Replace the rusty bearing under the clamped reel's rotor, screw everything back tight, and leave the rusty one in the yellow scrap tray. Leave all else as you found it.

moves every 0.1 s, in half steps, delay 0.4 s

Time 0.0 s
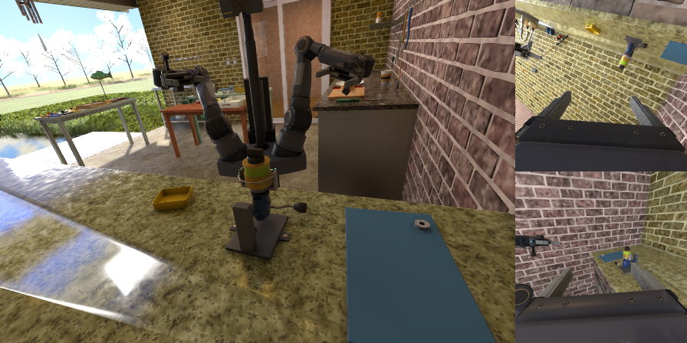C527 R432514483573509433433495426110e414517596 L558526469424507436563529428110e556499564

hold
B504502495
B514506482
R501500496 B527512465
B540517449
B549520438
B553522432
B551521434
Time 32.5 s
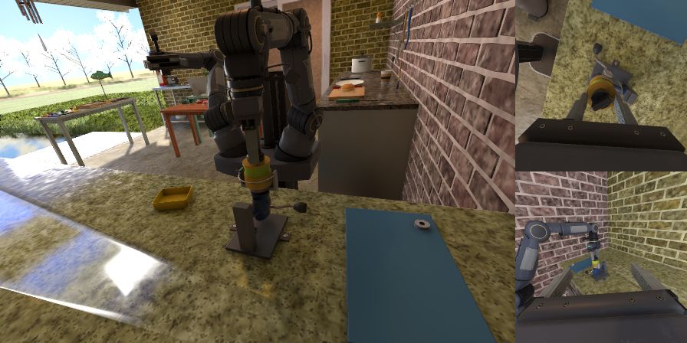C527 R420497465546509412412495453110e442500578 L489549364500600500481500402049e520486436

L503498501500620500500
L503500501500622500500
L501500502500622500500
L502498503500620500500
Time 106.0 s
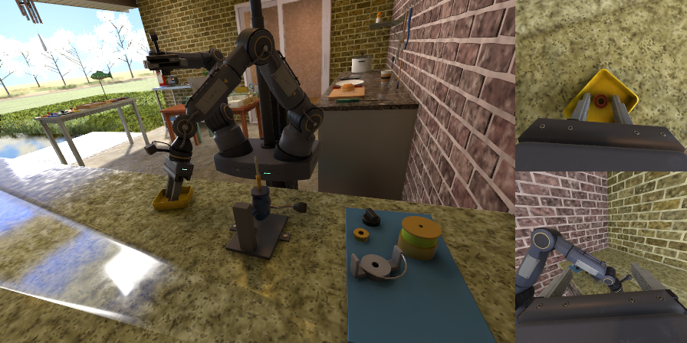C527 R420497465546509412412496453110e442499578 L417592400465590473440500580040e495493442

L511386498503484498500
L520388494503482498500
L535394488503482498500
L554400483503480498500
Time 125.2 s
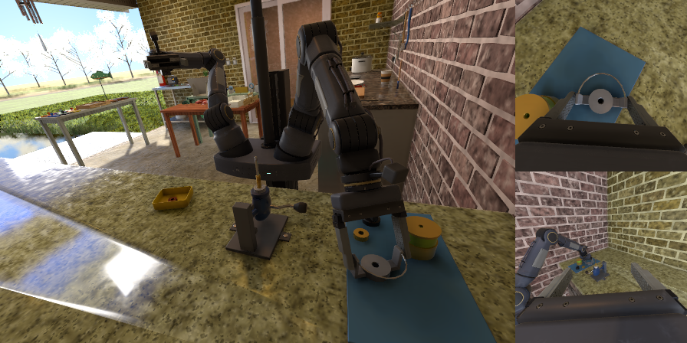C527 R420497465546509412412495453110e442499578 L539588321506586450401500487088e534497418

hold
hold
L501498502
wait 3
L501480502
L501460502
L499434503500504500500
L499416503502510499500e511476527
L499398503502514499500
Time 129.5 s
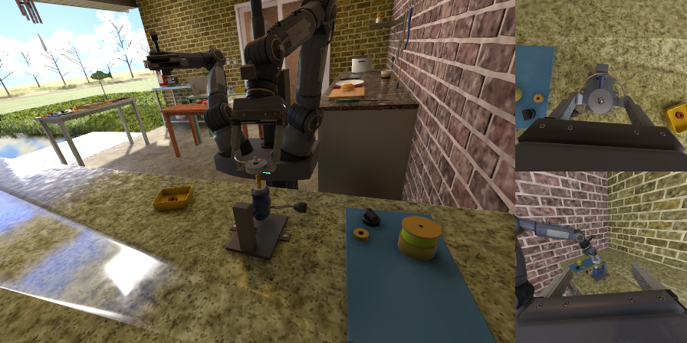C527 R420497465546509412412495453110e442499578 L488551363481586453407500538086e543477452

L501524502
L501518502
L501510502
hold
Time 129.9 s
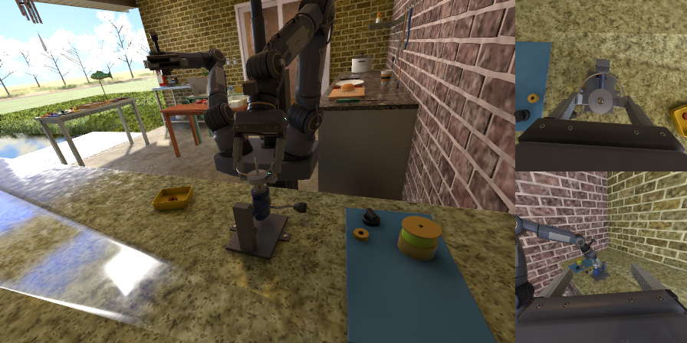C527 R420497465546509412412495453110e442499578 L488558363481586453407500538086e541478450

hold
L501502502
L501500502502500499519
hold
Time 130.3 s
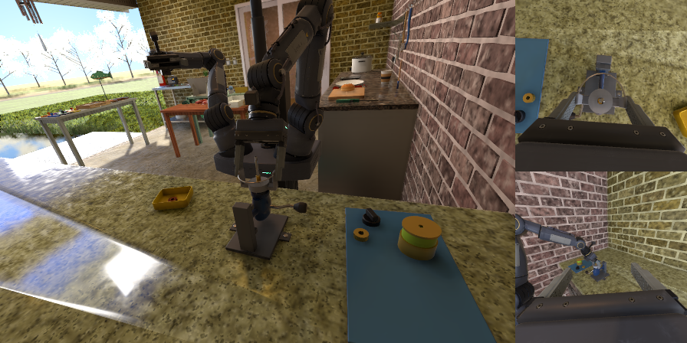C527 R420497466546509412412495453110e442499578 L488561363481586453407500538086e540478449

L501500502500500500500
hold
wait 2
L500494500
L500480500
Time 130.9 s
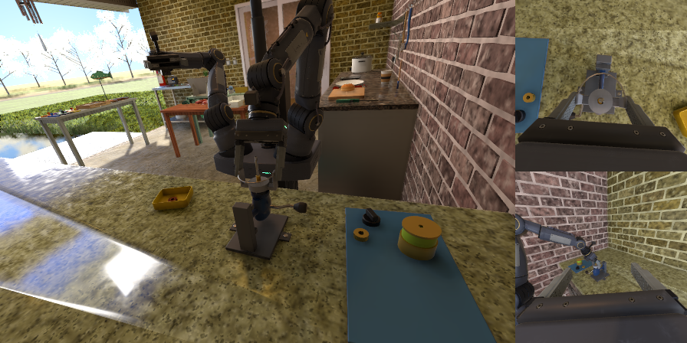C527 R420497465546509412412495453110e442499578 L488561363481586453407500538086e540478449

L501462502
L501444502
L503432501501498502460
L512430497509484506460
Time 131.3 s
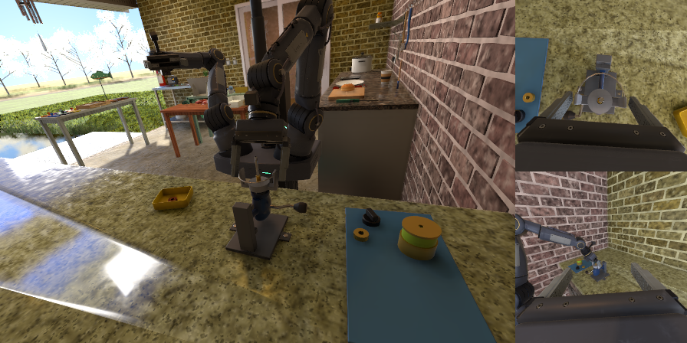C527 R420497465546509412412495453110e442499578 L488561363481586453407500538105e540478449

L526434492516466513460
L554452480522454519500
L584474470525446519500
L598494463524446518460e493506483
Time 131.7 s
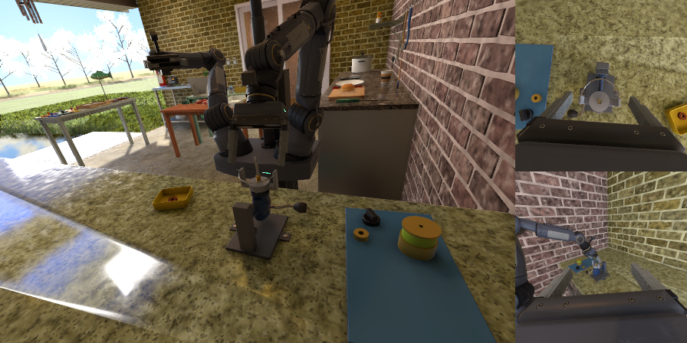C527 R420497465546509412412495453110e442499578 L488551363481586453407500537105e543477452

L601502460523446516465
L604508461523442513500
L602516462525438512500
L599532464525430512500
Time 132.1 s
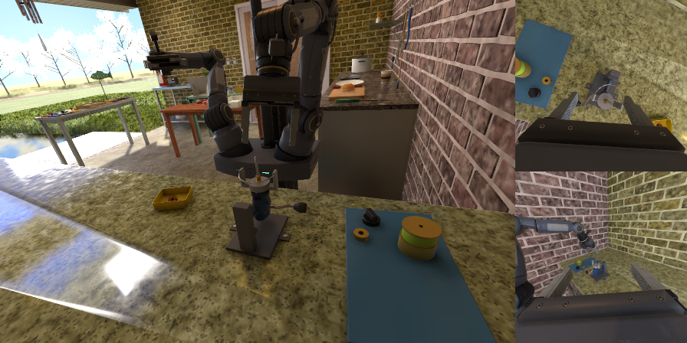C527 R420497466546509412412495453110e442499578 L499540359484591461401485506079e544478451

L591548467525426512500
L579568473526422509500
L563584479526422506500
L544598487523424502500
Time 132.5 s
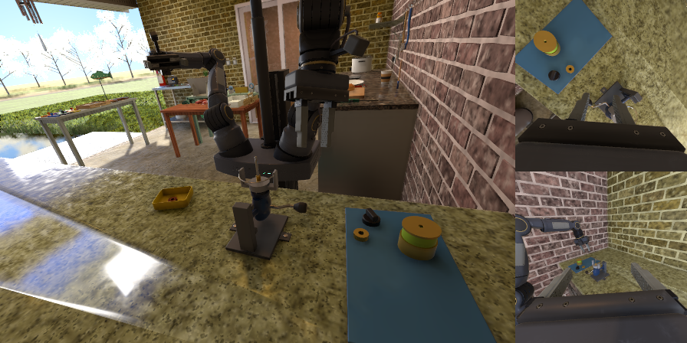C527 R420497465546509412412495453110e442500578 L520542351489595472411478461044e541480444

L530604494520430501500
L513602501516438499500
L506594506515446497500
L503576505509460496500
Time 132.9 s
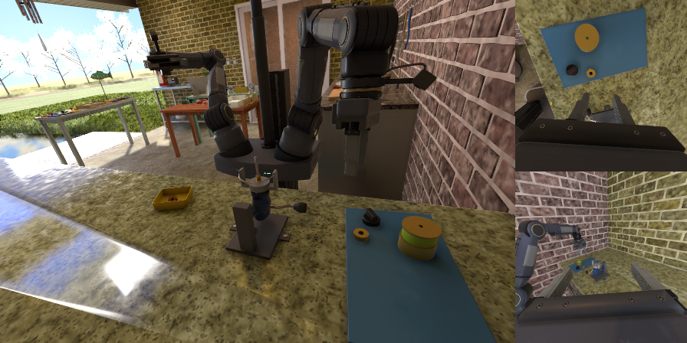C527 R420497465546509412412495453110e442500578 L537556345494599486447485416044e537487431

L502548503505476497500
L499522503502488499500
L499506503
hold
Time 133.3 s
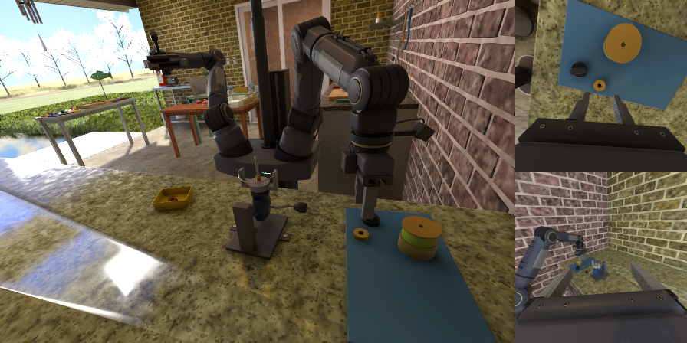C527 R420497465546509412412495453110e442500578 L541578344499600498492498400044e530496420

hold
L501510502
L501522502
L501530502
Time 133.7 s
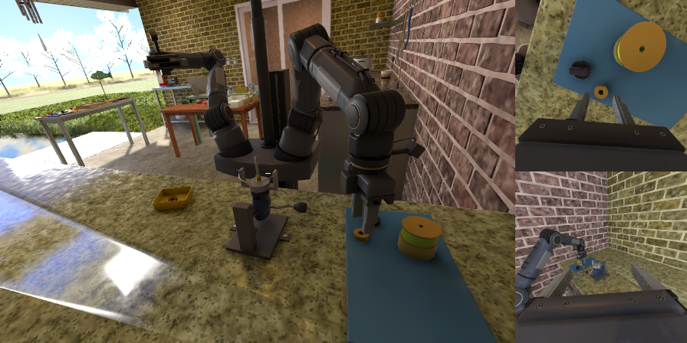C527 R420497465546509412412495453110e442500578 L541585344500600500503500400044e529499417

L501532502
L501528502
L501518502
L501508502
hold
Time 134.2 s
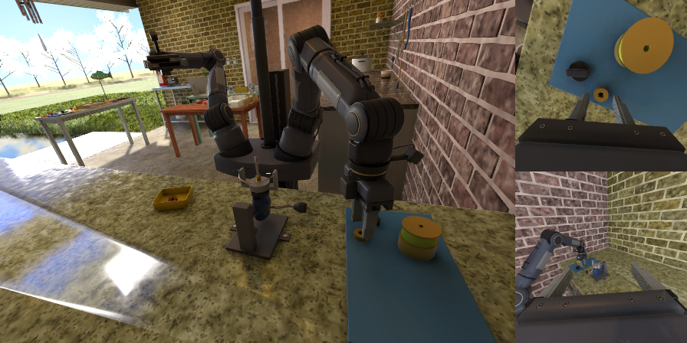C527 R420497465546509412412495453110e442500578 L541589344500600500503500400044e528500416

hold
L499498503500500500460
L499498503500500500460
L501498502500500500460
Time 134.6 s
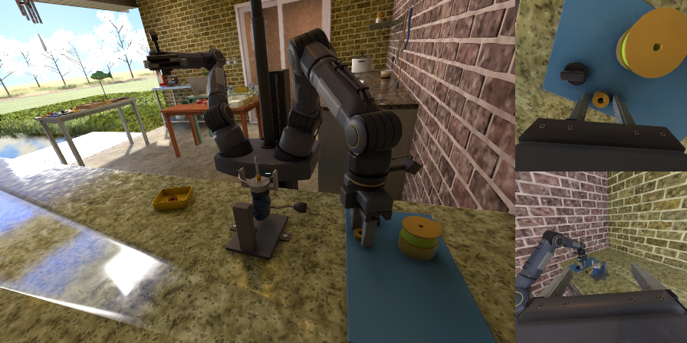C527 R420497465546509412412495453110e442500578 L541593344500600500503500400044e528501414

hold
L501500502500500500471
hold
hold
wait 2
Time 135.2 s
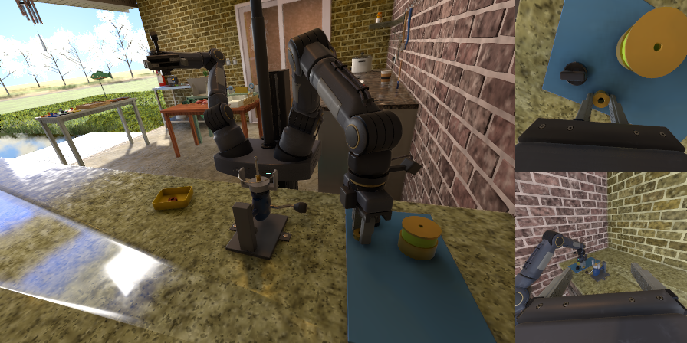C527 R420497465546509412412495453110e442500578 L541593344500600500503500400028e528502414

hold
L499480503
L499460503
L501430502498496501500
L501410502500492500500
L501394502500490500500
L498388504500490500500
L490388507500490500500
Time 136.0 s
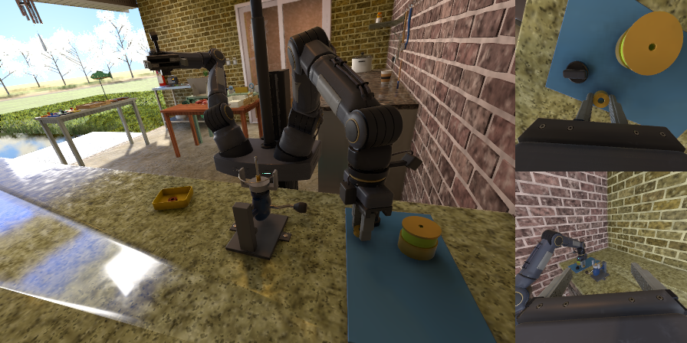C527 R420497465546509412412495453110e442500578 L541589344500600500503500400028e528500416

L478394510500488500500
L461402517500486500500
L442412525500486500500e475484524
L425428532500488500500
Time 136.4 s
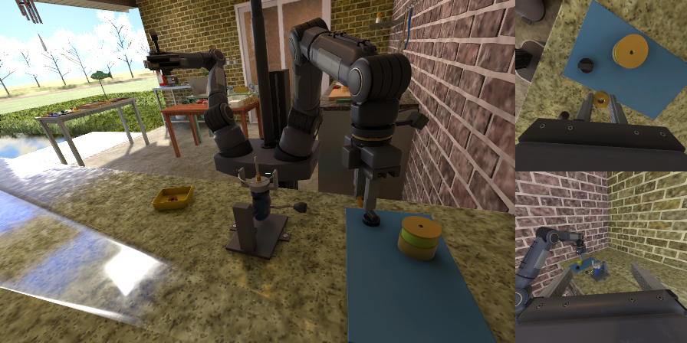C527 R420497465546509412412495453110e442500578 L541568345500600500510500400028e530495421

L411448536500488500500
L403466539501488502500
L399482540501488502500
L397492541500490500500
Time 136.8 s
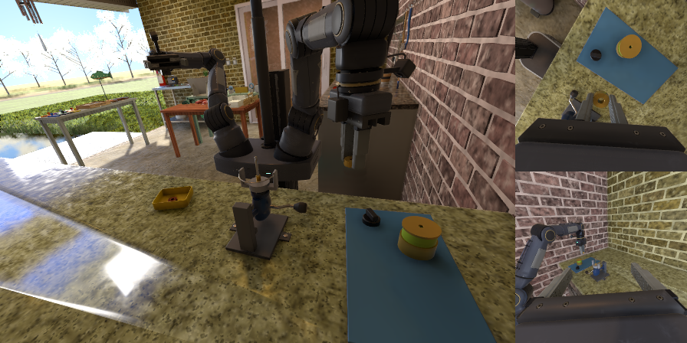C527 R420497465546509412412495453110e442500578 L533547348500600500519500402028e527491426

L398500542502490499500
L402506540500490500500
L416516533501490502500
L445526523501492502500
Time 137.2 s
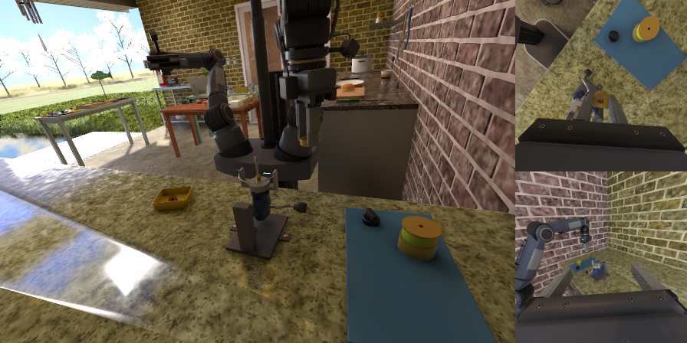C527 R420497465546509412412495453110e442500578 L512539355500600500528500404028e520488433

L476534511
L496524505498498501500
hold
hold
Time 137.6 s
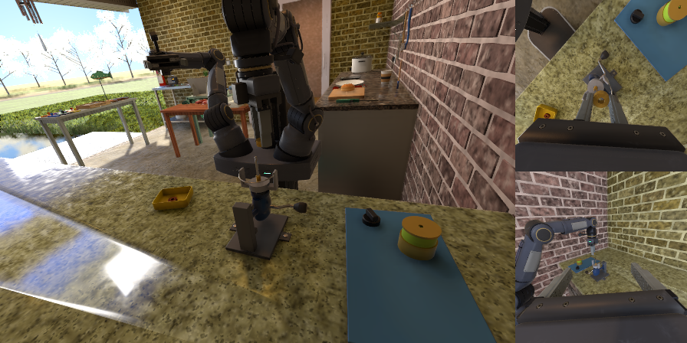C527 R420497465546509412412495453110e442500578 L492541363500600500535500406028e512487438

L503498501
L503502501
L503516501500494500500
L501530502500486500500
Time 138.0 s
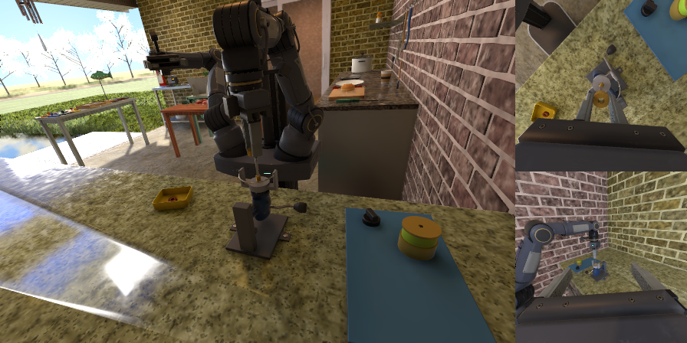C527 R420497465546509412412495453110e442500578 L488546364500600500537500407028e511487440

L501540502500480500500
L503546501500478500500
L503540501500478500500
L501528502500478500500
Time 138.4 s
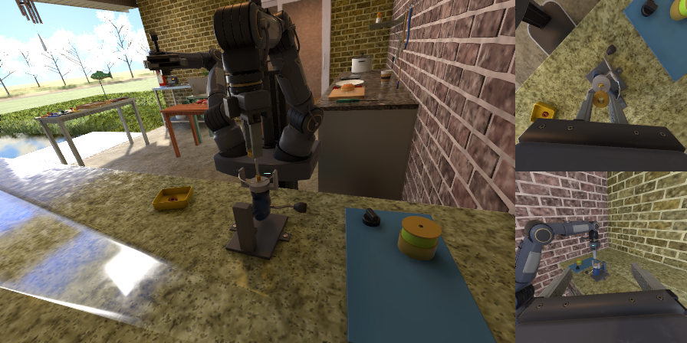C527 R420497465546509412412495453110e442500578 L488547364500600500539500408028e510487439

L501518502500476500500
L501514502500474500500
L501512502500472500500
L501514502498474501500
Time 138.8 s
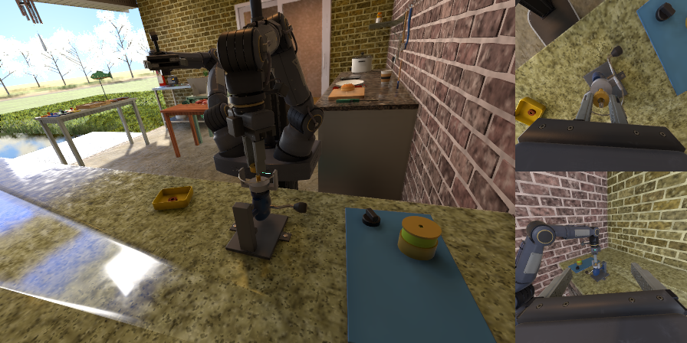C527 R420497465546509412412495453110e442500578 L488556364500600500552500415028e508488439

L501514502498474501500
L501510502500476500500e484506501
L501506502500486500500
L501500502500496500500
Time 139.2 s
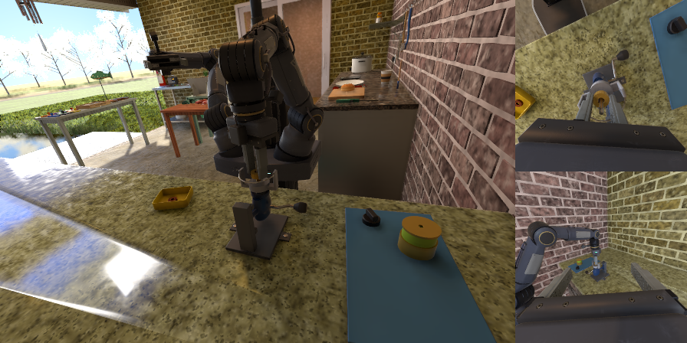C527 R420497465546509412412495453110e442500578 L488560364500600500568500426028e506489439

hold
hold
L501500502500534500500
L499502503500572500500
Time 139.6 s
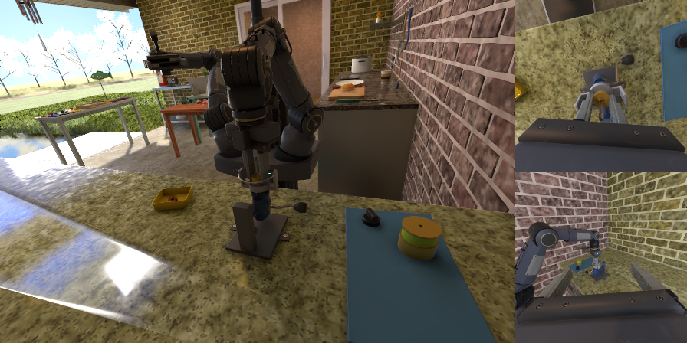C527 R420497465546509412412495453110e442499578 L489562364500600500578500437028e504490440

L499502503500602500500
L499502503500616500500
L499502503500624500500
L499500503500622500500
L499500503500622500500
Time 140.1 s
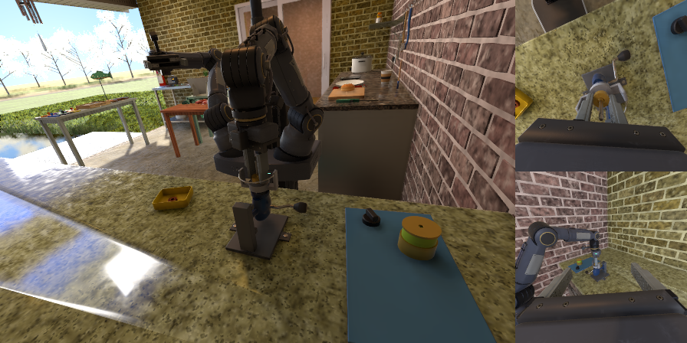C527 R420497465546509412412495453110e442499578 L489562364500600500560500420028e506489439

L501500502500622500500
L501500502500622500500
L501500502500624500500
L501500502500624500500
